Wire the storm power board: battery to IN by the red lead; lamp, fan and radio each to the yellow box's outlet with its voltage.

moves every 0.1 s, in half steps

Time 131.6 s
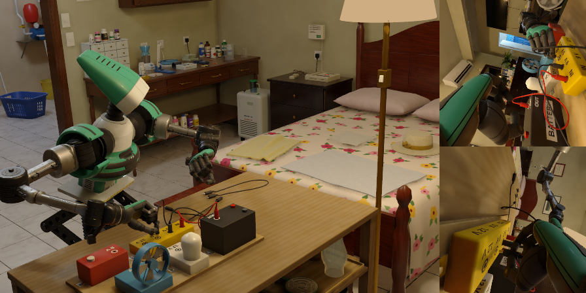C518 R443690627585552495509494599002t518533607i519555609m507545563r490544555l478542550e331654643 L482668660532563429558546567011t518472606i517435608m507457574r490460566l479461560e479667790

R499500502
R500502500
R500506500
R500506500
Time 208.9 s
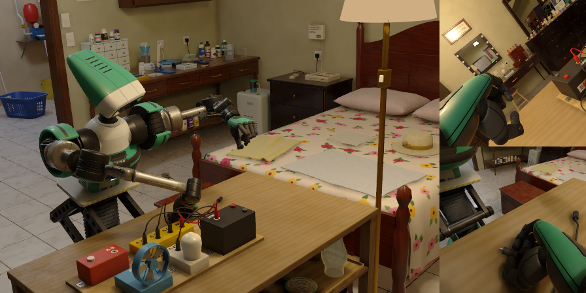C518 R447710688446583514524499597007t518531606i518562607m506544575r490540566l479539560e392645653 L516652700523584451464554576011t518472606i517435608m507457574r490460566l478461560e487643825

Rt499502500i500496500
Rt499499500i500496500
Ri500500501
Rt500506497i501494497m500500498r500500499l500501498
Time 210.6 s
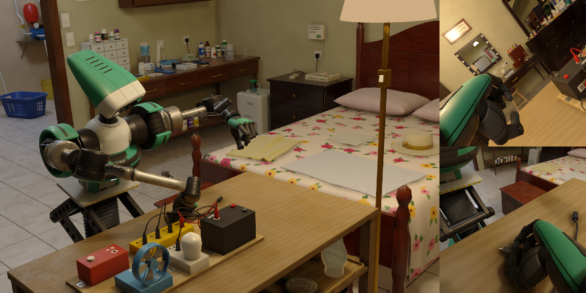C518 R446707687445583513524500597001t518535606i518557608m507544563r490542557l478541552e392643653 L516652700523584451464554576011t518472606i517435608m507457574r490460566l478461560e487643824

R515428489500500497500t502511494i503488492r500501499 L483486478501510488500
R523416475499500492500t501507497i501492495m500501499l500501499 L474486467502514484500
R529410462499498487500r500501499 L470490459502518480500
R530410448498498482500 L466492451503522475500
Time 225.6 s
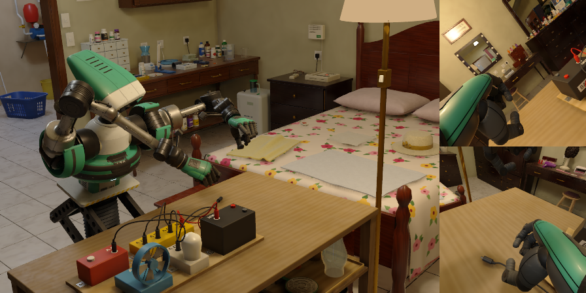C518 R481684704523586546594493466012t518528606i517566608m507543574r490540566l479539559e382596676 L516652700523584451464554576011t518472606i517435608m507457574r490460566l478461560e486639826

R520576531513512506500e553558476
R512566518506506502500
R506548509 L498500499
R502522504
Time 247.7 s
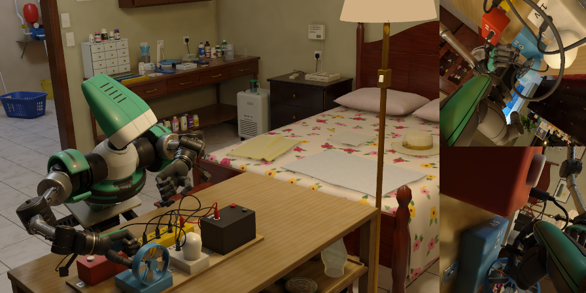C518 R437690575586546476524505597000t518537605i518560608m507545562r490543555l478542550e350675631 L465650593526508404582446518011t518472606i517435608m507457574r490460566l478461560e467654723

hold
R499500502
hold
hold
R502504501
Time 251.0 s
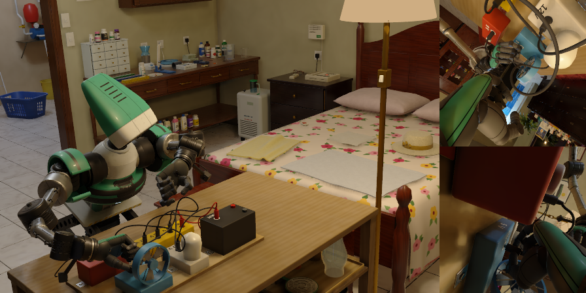C518 R436693574586545476524505597000t517539604i518561608m507545563r490543556l478542551e350678631 L465650594527507404582446519011t518472606i517435608m507457574r490460566l478461560e467654723

hold
hold
R497518490
R497522490
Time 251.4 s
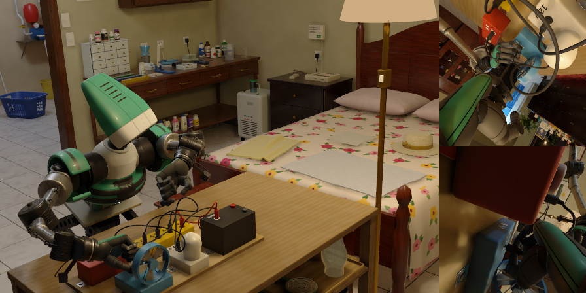C518 R436694574586545476524505597000t517540604i518561608m507545563r490543556l478542551e350678631 L465650594526507404582446519011t518472606i517435608m507457574r490460566l478461560e467654723

R497524490
R496524492
hold
hold
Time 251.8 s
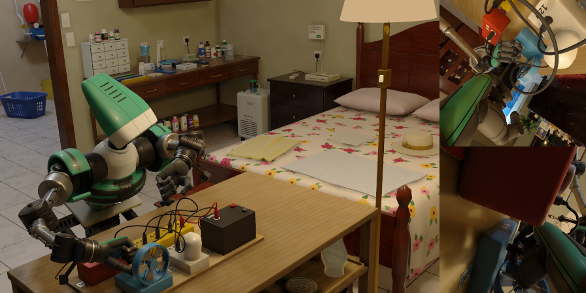C518 R437695574586545476524505597000t517540603i518562608m507545563r490543556l478542551e351678631 L465650594526507404582446519011t518472606i517435608m507457574r490460566l478461560e467654723

hold
R496512492
R495506494
R493502495
R492498497
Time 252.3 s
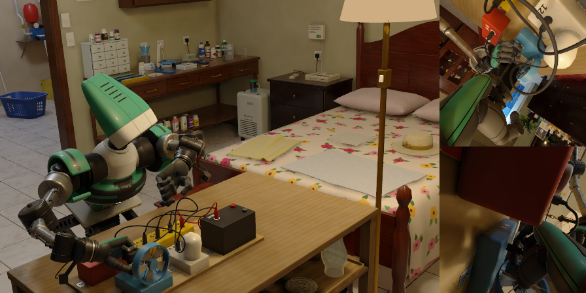C518 R436695574586546476524505597000t517540604i518562608m507545563r490543556l478542551e350678631 L465650594526507404582446519011t518472606i517435608m507457574r490460566l478461560e467654723

R492496497
R495494497
R495492497
hold
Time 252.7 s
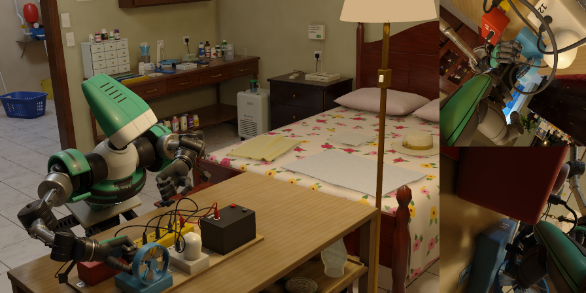C518 R436694574586546476524505597000t518540604i518562609m507545563r490543556l478542551e350678631 L465650593526508404582446519011t518472606i517435608m507457574r490460566l478461560e467653723

hold
hold
R494498498t501513492i504482488m500500501l500500501
R494500498t500503498i502490494m500499505r500500503l501499504
Rt499493502i500500498m500499506r500496506l501498506
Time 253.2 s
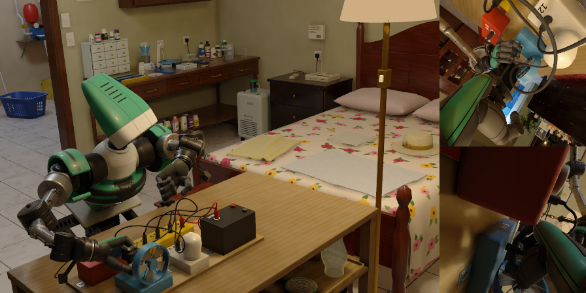C518 R436694574586545476524505597000t518540604i518562609m507545564r490543557l478542552e350678631 L465650594526507404582446519011t518472606i517435608m507457574r490460566l478461560e467653723

Rt499489504i500504499m500498508r500496507l501498507
Rt499488504i500504499m500499507r500498506
Rt500493501m500499505l500499503
R500500500t500498499m500500504
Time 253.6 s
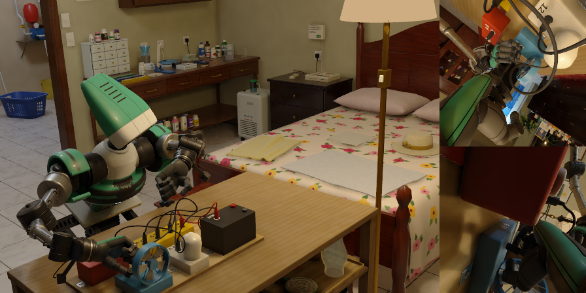C518 R435694573586545476525505597013t518528607i517567608m507543573r490540565l478539559e350678631 L465650593526508404582446518011t518472606i517435608m507457574r490460566l478461560e467653723

Rm499501503r500500501
R503500502i500499499
hold
Rm500501501
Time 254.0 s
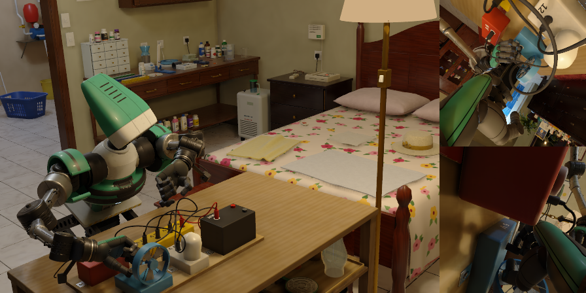C518 R436694574586545476525505597012t518528606i517567608m506543575r490540566l478539559e350678631 L465650593526508404582446518011t518472606i517435608m507457574r490460566l478461560e467653723

R502500501i500498499
hold
hold
R487488501i500498500 L496486519499496504500
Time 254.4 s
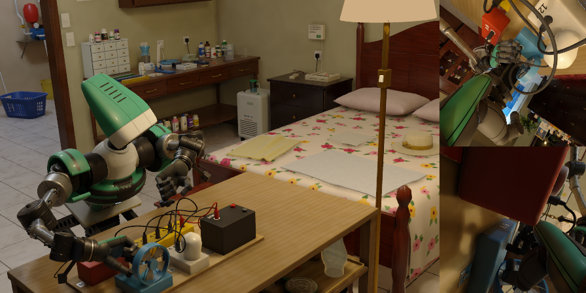C518 R436694574586545476524505597012t518528606i517566607m506544575r490540566l478539559e350678631 L465650593526508404582446518011t518472606i517435608m507457574r490460566l478461560e467653723

R473474500m500501501 L493474541499494512500
R456456500m500500499 L492470563499488519500
R447446502 L492476573497484525500e565458575
R441432505503502502500 L493482579496482529500
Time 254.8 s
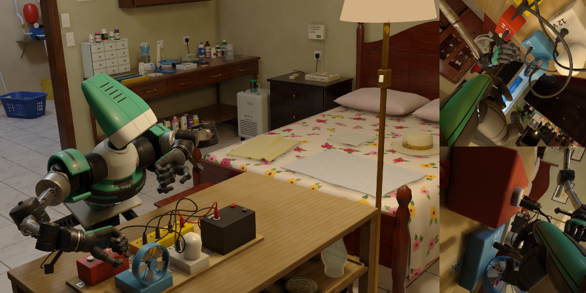C518 R427685574586546476525505597011t518528606i518565607m506544574r490540566l478539559e344676631 L464645607535510407587459528011t518472606i517435608m507457574r490460566l478461560e479648735

R438422512507504507500i500501500 L498486582499482533500
R432420523510510514500e443466511 L501488582500482534500
R426422531510516517500e434470514 L503490578499480533500e517444583
R420426537511520520500e433478519 L505492577499480533500
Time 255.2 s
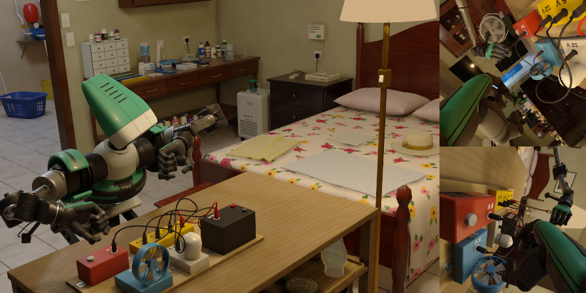C518 R412669578578556472533502594012t518528606i518566607m506544574r490540566l478539559e333670633 L465643623545518412589481541011t518472606i517435608m507457574r490460566l478461560e486637753

R421428539511524522500e438478522 L506490575499480536500e513468575
R425436537511528522500 L512494572499480536500e525502564
R434442534509530519500 L518492569497480535500e530520558
R444452531507528515500 L519492567499478533500
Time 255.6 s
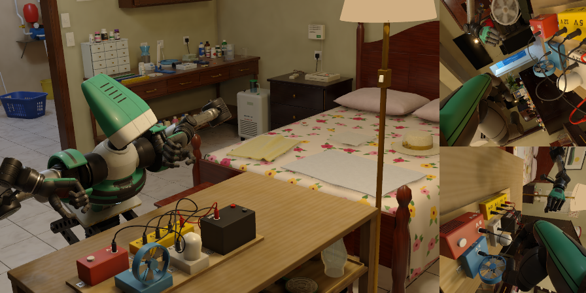C518 R396657586562568461551502586012t518528606i518566607m506544574r490540566l478539559e321666638 L468642639551528419584504554011t518472606i517435608m507457574r490460566l478461560e490635768

R453462525505524513500 L519494567500478534500
R463470518505520511500 L520492565499478533500
R474478513504516508500 L522496562497480535500
R487488508502510504500 L524496559497480535500
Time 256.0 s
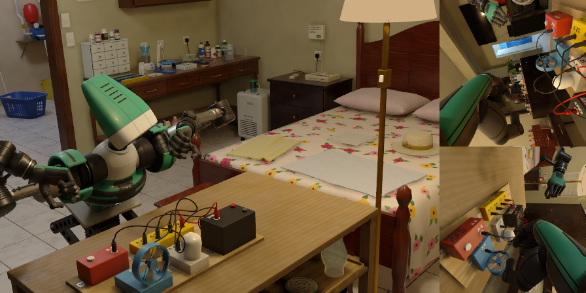C518 R389652589552573456562504579012t518528606i518566607m506544574r490540566l478539559e316665640 L472642651554538425573522564011t518472606i517435608m507457574r490460566l478461560e495640779

L527496558499478533500e507512552
L530496558499478533500
R499500502 L528494557499480533500
L532498555499480533500
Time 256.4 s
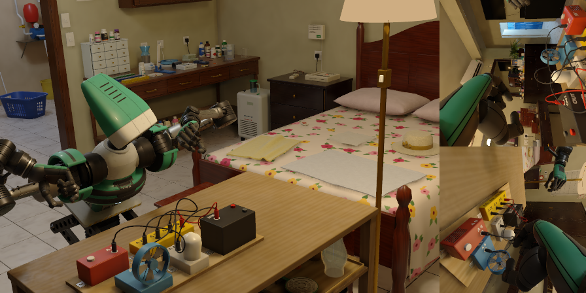C518 R389651589551573455563504578012t518528606i518566607m506544574r490540566l478539559e315665641 L478641665554551433553541574011t518472606i517435608m507457574r490460566l478461560e496643790

L535496551499478533500
L536496550499478533500
L536496550499480533500
L540498548499480533500e494514543
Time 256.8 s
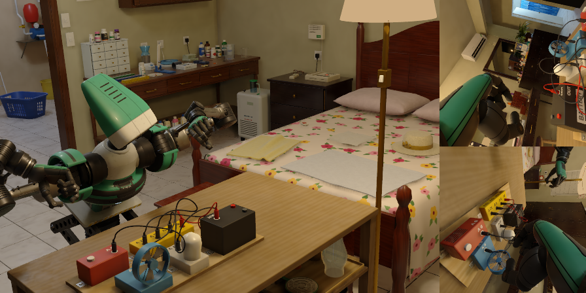C518 R389651589551573455563504578012t518528606i518566607m506544574r490540566l478539559e315665641 L485641674550562439533552579011t518472606i517435608m507457574r490460566l478461560e497648799

L541498546499480533500e492510536
L543498543499478533500e493512537
L544496541499478533500
L547498541499480533500
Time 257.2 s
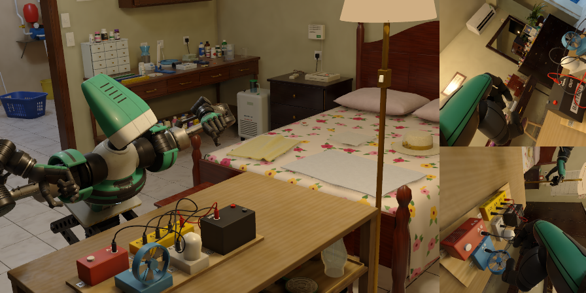C518 R389651589551573455563504578012t518528606i518566607m506544574r490540566l478539559e316665641 L493641684542572445507558581011t518472606i517435608m507457574r490460566l478461560e495650807

L549498537499480533500
L553500532499478533500
L554500528498478530500
L550500523499482529500
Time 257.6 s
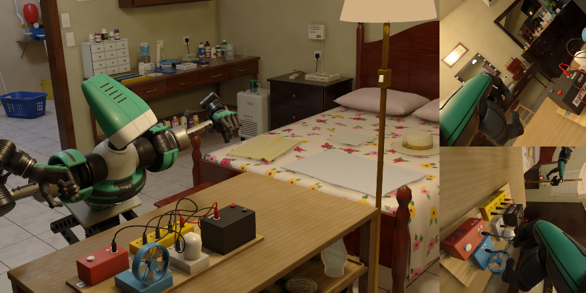C518 R389651589551573455563504578012t518528606i518566607m506544574r490540566l478539559e316665641 L505642692531581450478558579011t518472606i517435608m507457574r490460566l478461560e494653811

L546498518499484526500
L542498510499488519500
L535500503498490513500
L521500498
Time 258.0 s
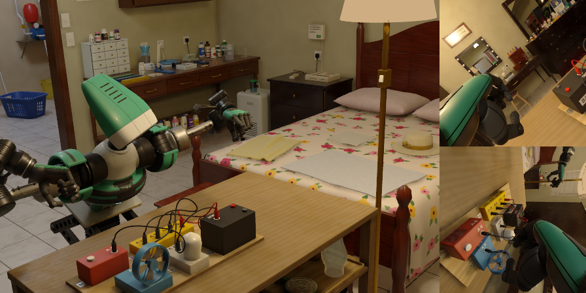C518 R389651589551573455563504578012t518528606i518566607m506544574r490540566l478539559e316665641 L512642694524584451465555576011t518472606i517435608m507457574r490460566l478461560e495654811

L508500499500498503500
hold
hold
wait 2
R498500499
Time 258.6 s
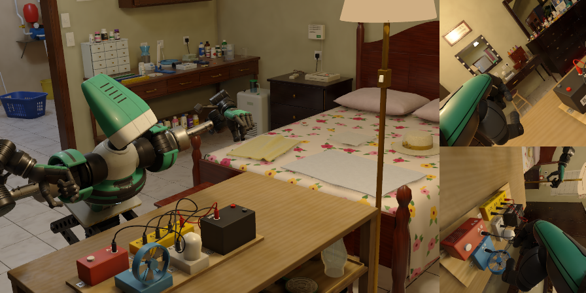C518 R389651589551573455563504578012t518528606i518566607m506544574r490540566l478539559e316665641 L513642693523584451464554576011t518472606i517435608m507457574r490460566l478461560e495654811

R497498500
R497498500
hold
hold
Rt499494500i499506500 Lt499506501i499494500
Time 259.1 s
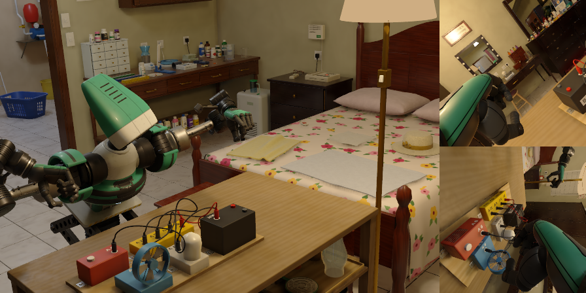C518 R388651589551573455563504578012t518528606i518566607m506544574r490540566l478539559e316665641 L513642693523584451464554576011t518472606i517434608m507457574r490460566l478461560e495654811

Rt498489501i498511500 Lt499511501i499489500
Rt497487505i498515506 Lt498514505i498485505
Rt498487509i499510508 Lt497513508i498487509
Ri499508507 Li499492507
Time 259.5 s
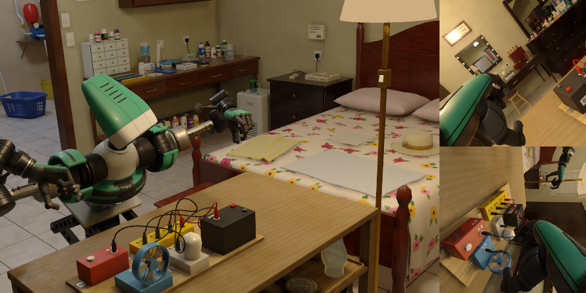C518 R388651589551573455563504578036t515512613i515582614m506544574r490540566l478539559e316665641 L513642693523584451464554576036t515488613i515417615m507457574r490460566l478461560e495654811

Rt499495504
Lt500502501
Rt500499500 Lt501501501
Rt501500500
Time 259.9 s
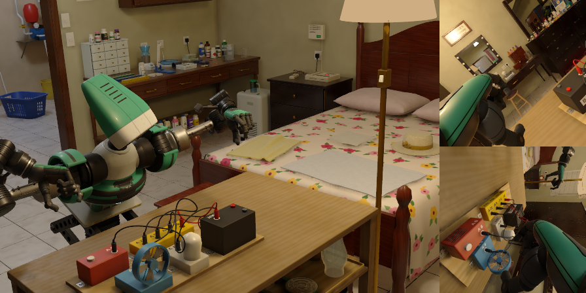C518 R388651589551573455563504578040t514509616i515584616m506544574r490540566l478539559e316665641 L513642693523584451464554576039t515491615i515416616m507457574r490460566l478461560e495654811

hold
hold
hold
hold
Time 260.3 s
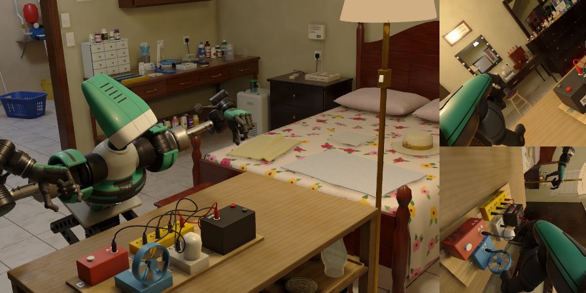C518 R388651589551573455563504578040t515510616i515584616m506544574r490540566l478539559e316665641 L513642693523584451464554576040t515491616i515416616m507457574r490460566l478461560e495654811

done
